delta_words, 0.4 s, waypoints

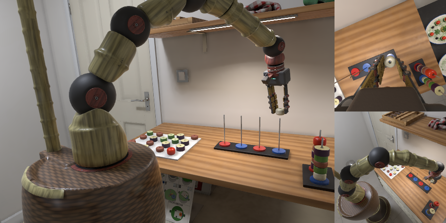R 480 262 1006, 20 97 16, 63 0 -78, 36. Base. Camera 482, -2 23 97, 100 8 0

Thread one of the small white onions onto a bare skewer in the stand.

R left 2 down 48 near 2 tipaway 0 close 2 B500500500
